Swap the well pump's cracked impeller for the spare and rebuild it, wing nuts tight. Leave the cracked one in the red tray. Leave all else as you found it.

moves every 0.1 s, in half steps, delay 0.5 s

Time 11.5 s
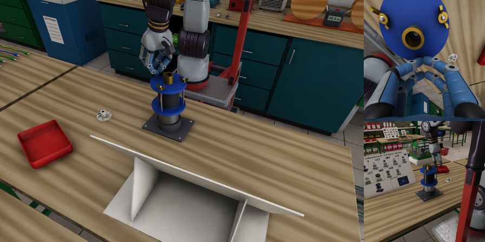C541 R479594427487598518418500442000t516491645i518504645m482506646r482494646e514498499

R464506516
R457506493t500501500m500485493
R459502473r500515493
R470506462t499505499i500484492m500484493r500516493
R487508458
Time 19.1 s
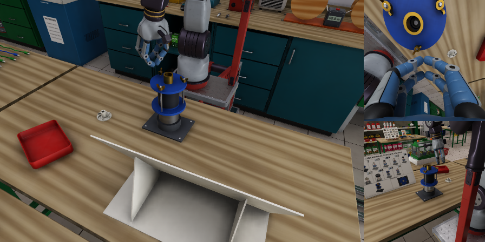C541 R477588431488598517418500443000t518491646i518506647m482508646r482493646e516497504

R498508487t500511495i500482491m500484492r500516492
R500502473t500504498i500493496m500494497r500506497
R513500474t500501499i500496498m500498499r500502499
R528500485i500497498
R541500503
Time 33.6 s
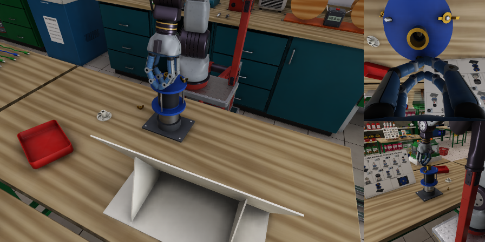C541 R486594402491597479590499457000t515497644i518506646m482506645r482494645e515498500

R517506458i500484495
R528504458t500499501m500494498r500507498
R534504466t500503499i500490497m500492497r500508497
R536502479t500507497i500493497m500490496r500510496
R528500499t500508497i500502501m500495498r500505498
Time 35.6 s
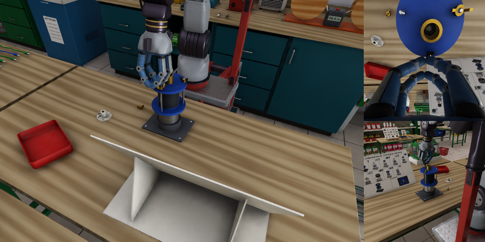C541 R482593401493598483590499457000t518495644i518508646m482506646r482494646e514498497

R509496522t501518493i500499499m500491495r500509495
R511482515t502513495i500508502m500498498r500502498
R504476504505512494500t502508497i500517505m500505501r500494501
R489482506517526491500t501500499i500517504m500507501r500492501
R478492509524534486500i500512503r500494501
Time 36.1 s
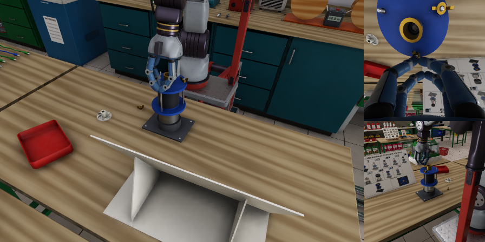C541 R488593399490598481590501457000t516480650i518495642m482506646r482494646e514498496

R475498512525536482500
R481500509518528487500
R490500505510514493500
hold
hold
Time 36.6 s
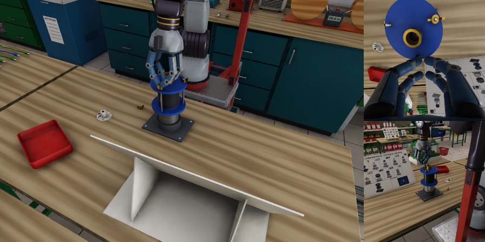C541 R489590401492599486587500450003t518488646i518508645m482509646r482490646e515498497

R500512500500520500500
R499524501500536500500
R499530501500528500500
R499524501t500502500i500499500m500499500r500501500
R500518500t500505500i500496500m500496500r500505500
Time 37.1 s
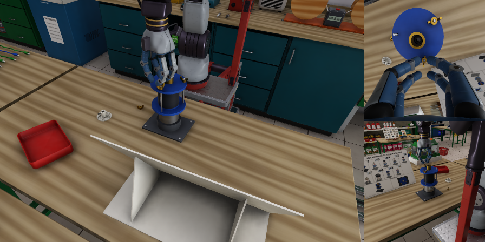C541 R485589404500600500576500435011t518486647i518513646m482513646r482487646e512499490

R500508500
Rt500505500i500495500m500496500r500505500
Rt500505500i500495500m500496500r500505500
Rt500505500i500495500m500496500r500505500
Rt501501500i500499500m500498500r500501500
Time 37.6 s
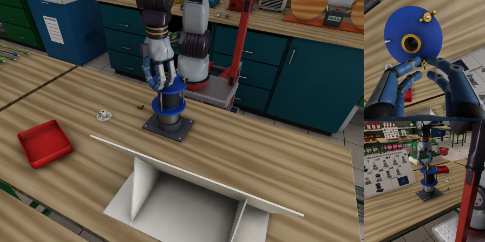C541 R485595404500600500564500423010t518487647i518513646m482513646r482487646e511499488

Rt501510495i500486493m500488494r500512494
Rt500518489i500474484m500476485r500525484
Rt500525484i500466476m500468478r500532477
Rt500523486i500467478r500531479
R500498500t500523486m500469480r500531479
R500496500
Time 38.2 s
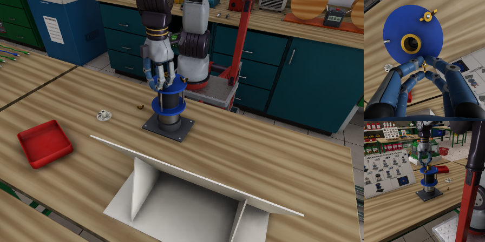C541 R485595404500600500564500423000t518492648i518509647m482508647r482494647e511499488

R500494500
R501492499
R501488499
R500480500
R500470500
R500460500
R500468500i500471481m500470481r500530480
R500482500m500470480r500531479
hold
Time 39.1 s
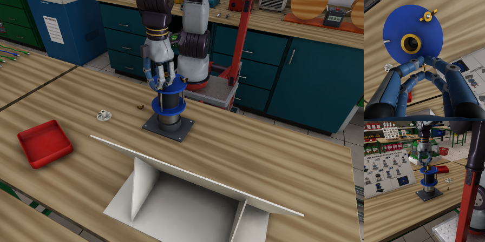C541 R485595404500600500564500423000t518494646i518507646m482505645r482496645e511499488

Ri500470480
hold
R501500499499498501500t500520488i500472482m500472482r500529481
R504500493496488504500t500515491i500478487m500478487r500523486
R507500487492478509500t500508495i500487493m500487493r500513493
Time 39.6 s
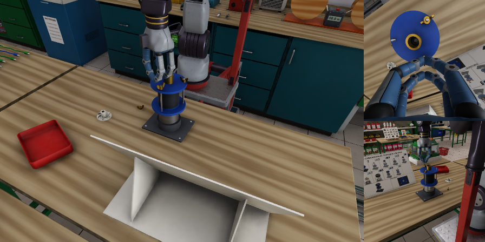C541 R485588404500600500564500423000t518496645i518504645m482505645r482496645e512498491

R508502486491472510500t500501499i500497499m500497499r500503499
R509500484491470510500t500500499i500500499m500500499r500500499
R508500486489468509500
R507498487488468508500t500501499m500499499
R507500487488470508500
R507500487488472508500
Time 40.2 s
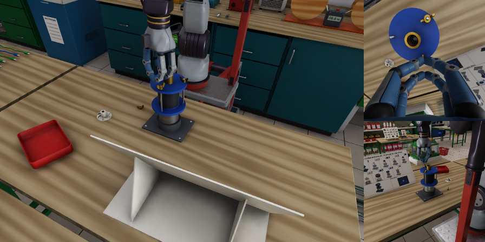C541 R486588403497600497570500428000t518494646i518505645m482506645r482496645e512498491

R504500493490482505500t500498501i500503502m500503502r500498502
Rt500500501i500501502m500501502r500500502
Rm500499501r500501501
Rt500502500i500498500m500497500
R501502501t500501499i500497498m500497498r500503498
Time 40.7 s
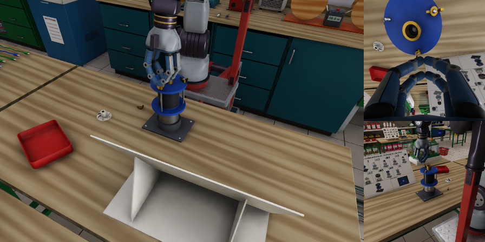C541 R487588398492599486587500450000t518493645i518506645m482508645r482494645e514498495

R503516500t500505497i500490495m500491495r500510495
R506530500t500510495i500484492m500485492r500516492
R504532498t500507497i500488495m500488495r500512494
R504520501t500501500i500498499m500497499r500503499
R507510510m500498499
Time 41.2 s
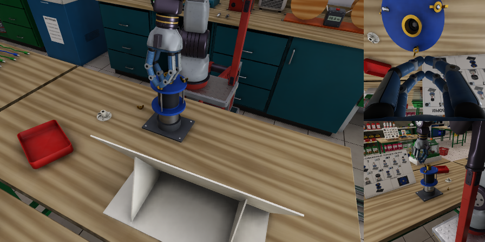C541 R488588397491598481590500457000t518493646i518507647m482508647r482493647e514498497

R512502519t500501499
R501498528
R484500532
R466500531
R456500525t500503498i500491496m500491496r500509495
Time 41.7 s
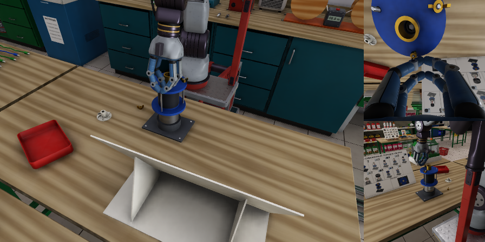C541 R489594398491598481590500457000t518493646i518506646m482507646r482495646e514498495

R452502513t500506497i500485493m500486493r500514492
R459500497m500486493
R472500483t500501499i500496498m500495498r500504498
R488498475t500499500i500499499m500499499r500501499
R495488482t500497501i500502500m500501500r500498500
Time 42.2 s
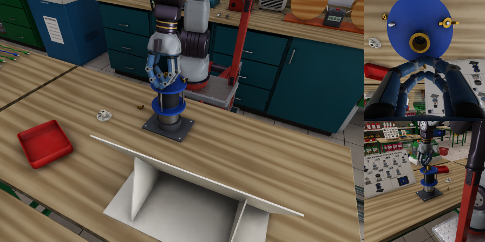C541 R487594404491598480590500457000t518495644i518507646m482508646r482495646e515498501

R501476496503504500500t500494501i500507502m500506501r500493501
R513478504511528494500t500492501i500510502m500508501r500490501
R524488506519556488500t500494501
R528496504522570482500t500498501
R527498506519568482500i500501500m500501500r500499500
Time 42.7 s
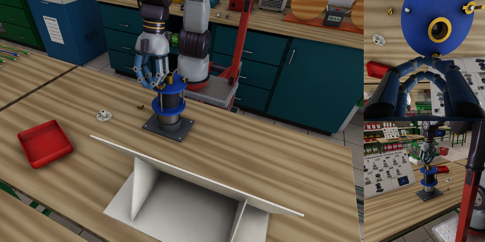C541 R479594403491598481590500457000t518492645i518505645m482507645r482495645e514498497

R517500505512544487500t500501500m500499500
R506500503505518494500
R500500500i500499500
Rt500501500r500501500
R500502500500504500500
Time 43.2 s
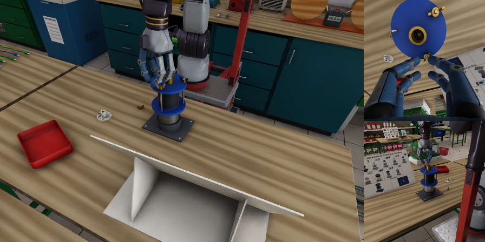C541 R483590404496600496567500426015t518484647i518515647m482516646r482485646e513498493

R500512500500526500500m500499500r500501500
R500522503500546500500
R500526503499538499500i500499500
R499524501t500502500i500497499
R500518500500502500500t500505500i500494499m500496500r500504500
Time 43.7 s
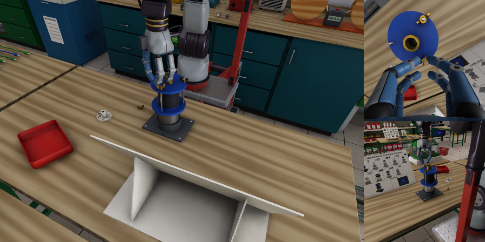C541 R485590404500600500557500418013t518486647i518514647m482515646r482485646e512499490

Ri500495500
R500502500t500505500i500496500m500496500r500504500
Rt500505500i500496500m500496500r500504500
Rt500501500i500495500m500496500r500504500
Rt500499500i500500499m500496501r500504501
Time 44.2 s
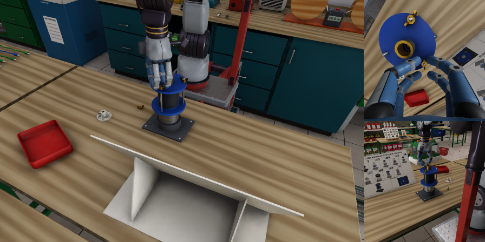C541 R485595404500600500536500407009t518487647i518513647m482514646r482486646e511499489

Ri500500499m500496500r500504500
Rt500511495i500486493m500488494r500512494
Rt500520490i500473486m500476485r500524485
Rt500526485i500465478m500468477r500532478
R500498500m500470479r500530479
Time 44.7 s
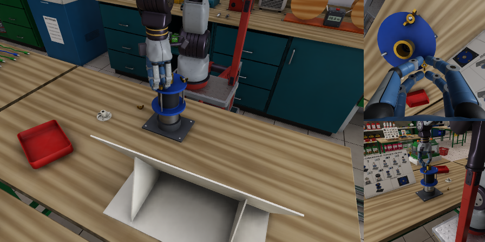C541 R485596404500600500536500407000t518492647i518508647m482508646r482492646e511499488

R500496500
R500494500
R500492500
R500488500
R500480500
R500470500
R500462500
R500468500t500520488i500469479r500529480
R500482500m500470480r500530480
Ri500468478
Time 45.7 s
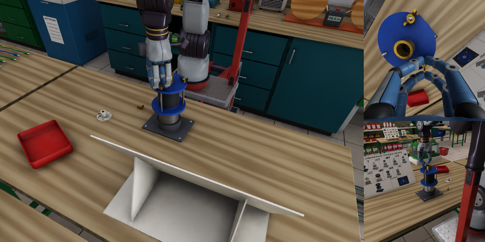C541 R485595404500600500536500407000t518494646i518507646m482505645r482495645e511499489

hold
Rt501521487
R501500499499496501500t501519489i500469480m500472482r500528482
R502500491497480506500t501515491i500474484m500478486r500522486
R506500484496460510500t500508495i500484491m500487493r500513493
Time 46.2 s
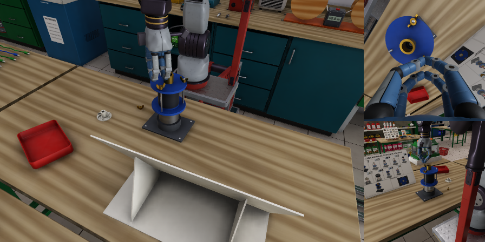C541 R485588404500600500536500407000t518497645i518505646m482505645r482495645e512498491

R508502480493448513500t500501499i500494497m500498498r500502498
R509500481492446512500t500499499i500497498m500500499r500500499
R506500484491446510500i500497498r500500499
R506500484489448509500
R505500486486448509500
R504500487488450508500i500497499
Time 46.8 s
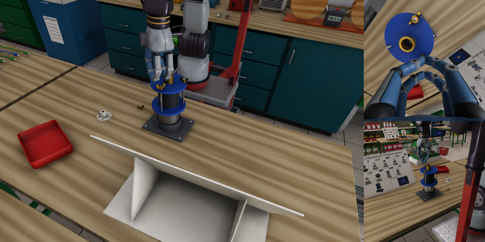C541 R485588403498600499544500410000t518496645i518506647m482505645r482495645e512498491

R502498491492468506500t500497501i500501501m500502501r500497501
Rt500498501i500500501m500500501r500499501
Rt500499501m500500501r500500501
Ri500499500m500498501
R501504501t500502501i500499500r500502501
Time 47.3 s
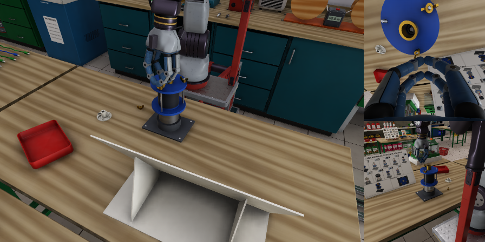C541 R487588398491599486583500445000t518494645i518507646m482507645r482493645e514498494

R501518501i500498499m500498500r500503500
R501530501t500499500m500499500r500500499
R500530500t500504497i500491496m500491496r500507496
R501520501t500509495i500485493m500485493r500514494
R513508507t500512494i500482491m500482491r500517492
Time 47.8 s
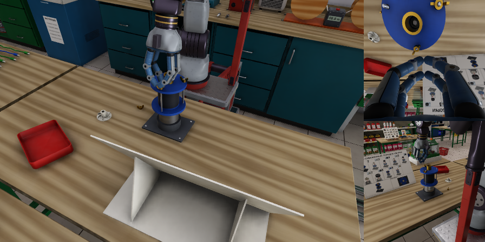C541 R487588397491598481590500457000t518492646i518507647m482507646r482491646e514498496

R522502515t500505498i500492496m500492496r500508497
R512500525t500502499i500496498m500496498r500503498
R494500533
R475500534t500501499i500496498m500496498
R462500530t501502499i500493497m500494497r500506498
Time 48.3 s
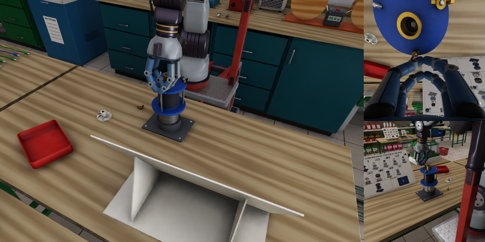C541 R488594397491598481590500457000t518493646i518505646m482505646r482493646e514498494

R453502519501500499500t501500500i500495498m500496498r500504499
R452500508i500495498
R466500490t500501499
R479498481m500497498r500503498
R491488483t500499500i500499499m500500499r500501499
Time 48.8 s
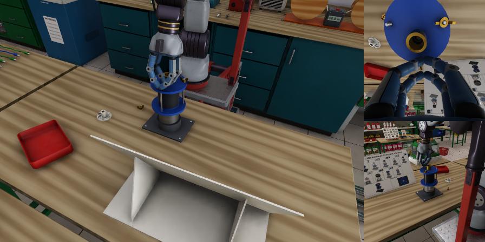C541 R487594403491598481590500457000t518495645i518506646m482505646r482492646e515498500

R498476496500504500500t500495500i500506500m500506500r500496500
R509476502506530497500t500493501i500510501m500509501r500493501
R516486504512558492500m500508501r500493501
R520496502516572488500r500496501
R520500502514576485500t500499500i500502500
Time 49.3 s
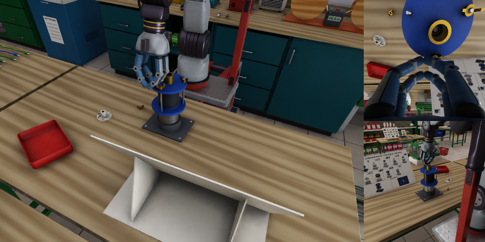C541 R479594403491598481590500457000t519492645i518505646m482505646r482492646e514498498

R520500502511576483500t500501500
R519500503509572484500i500499500m500499500
R511500502507546490500r500501500
Rt500501500
hold
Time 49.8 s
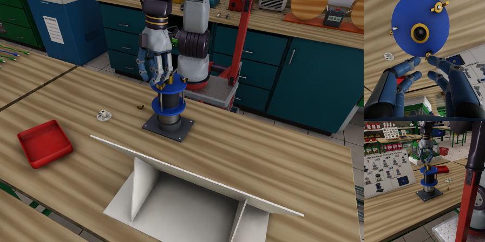C541 R481590404491599491571500430013t519485646i518514647m482514647r482486647e513498495

hold
R500512500499508499500
R500524500499514499500
R499528501500510500500
R499524501t500501501i500498500m500498500r500502500
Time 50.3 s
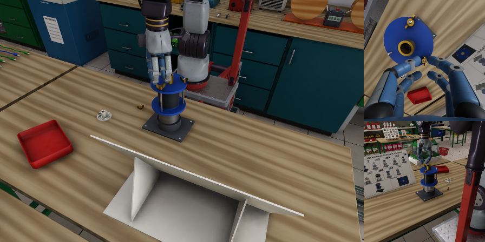C541 R485590404500600500531500405012t519486646i518514647m482514647r482486647e512499490

R500516500t500504501i500494500m500495500r500505500
R500508497t500505500m500494500r500505500
R500502500t500506500i500494500m500494500r500506500
Rt500506500i500494500m500494500r500506500
Rt500505498i500493497m500493497r500506497
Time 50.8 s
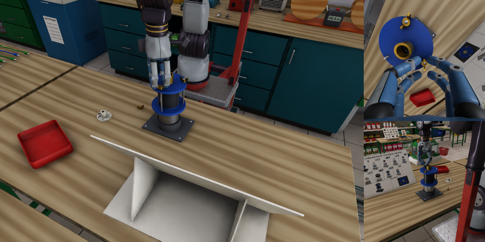C541 R485594405500600500525500403011t519487646i518514647m482514647r482486647e511499489

Rt500513492i500479488m500482489r500518489
Rt500521486i500468478m500471480r500529480
Rt500523485i500467477m500469479r500531479
Rt500523486i500467478
hold
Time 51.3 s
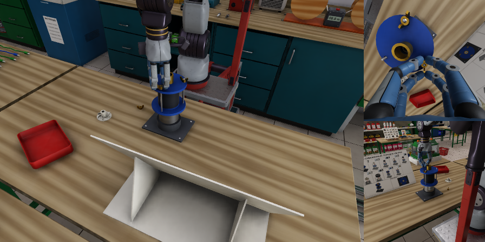C541 R485596404500600500525500403000t519493648i518509648m482507647r482493647e511499488

R500498500
hold
R500496500
R500494500
R500490500
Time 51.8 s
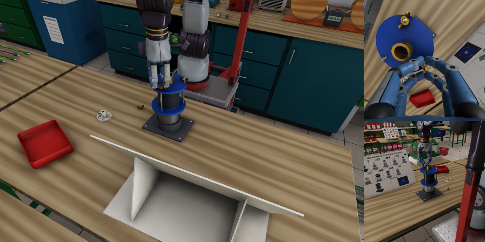C541 R485596404500600500525500403000t519494646i518506646m482504645r482495645e511499488

R500486500
R500478500
R500472500
R500470500
R500480500
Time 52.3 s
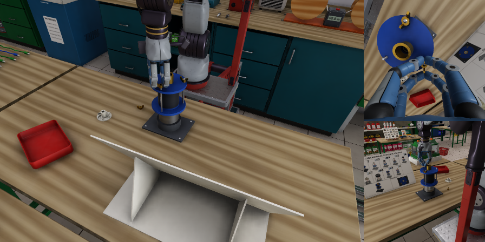C541 R485595405500600500525500403000t519494646i518506646m482504645r482495645e511499489

hold
hold
hold
R516488488500508500500
R536478476500516500500
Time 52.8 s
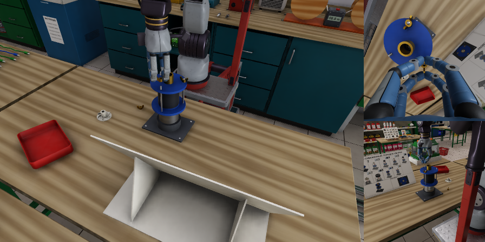C541 R485588404500600500525500403000t519494646i518506646m482504645r482495645e512498491

R563484461500518500500
R581502450500518500500
R590530444500520500500
R587558447499520499500
R575584454499518499500
R561600463499518499500
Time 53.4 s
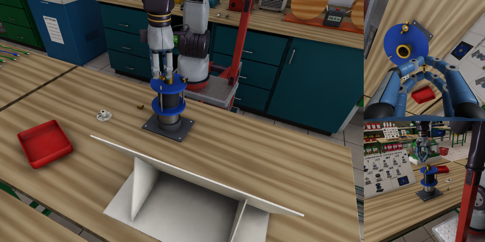C541 R488586402500600500520500402000t519494646i518506646m482504645r482495645e512499490

R544614473499520499500
R533620479499520499500
R523624486499518499500
R517622491500518500500
R510610495500518500500
